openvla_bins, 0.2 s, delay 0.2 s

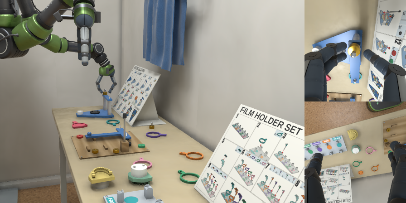R -197 -128 961, -3 97 22, -21 -22 95, 126, tips 0 -75 146, 12 74 147, -12 74 147. L -269 -64 1896, -8 98 19, 96 3 27, 32, tips 0 25 145, 12 -24 147, -12 -24 147. Base. Camera 481, 3 -98 -22

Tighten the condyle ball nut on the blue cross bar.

128 128 128 128 128 128 255 128 128 128 128 128 128 128 128 128 128 128 128 128 128 128 65 128 128 128 128 128 128 128 128 128 128 128 128
